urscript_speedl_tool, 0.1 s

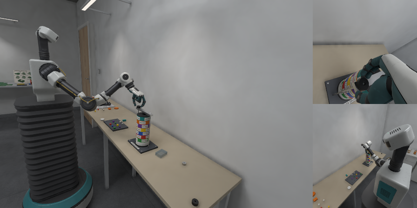R -116 313 1100, 0 100 0, 98 0 -19, 36, tips 16 22 124, 24 73 125, 7 74 125, -10 42 58, -22 40 52. Base. Camera 609, 2 26 97, 100 -7 0

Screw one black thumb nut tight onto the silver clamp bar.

speedl(in_tool([0.000, 0.000, 0.000, 0.02, 0.00, -1.84]), a=5)
rq_move(145)
set_thumb([0.000, 0.000, 0.000])
set_index([0.007, -0.027, -0.002])
set_middle([0.000, -0.011, 0.003])
set_ring([0.001, -0.015, 0.035])
set_little([0.000, 0.000, 0.000])
set_base([0.000, 0.000, 0.00])
